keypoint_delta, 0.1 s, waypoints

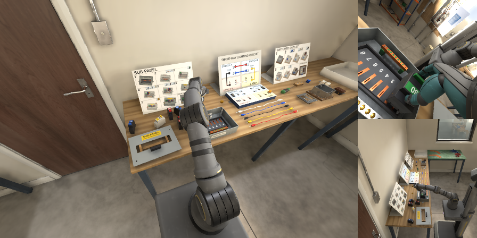R 137 581 525, 0 100 1, 34 1 -94, 43, tips 12 11 104, 18 67 106, 3 67 105. Base. Camera 682, 0 74 68, 100 0 0

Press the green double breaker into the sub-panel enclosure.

R500503500505501485495500513t501519497i500490499m501492498 B500500500
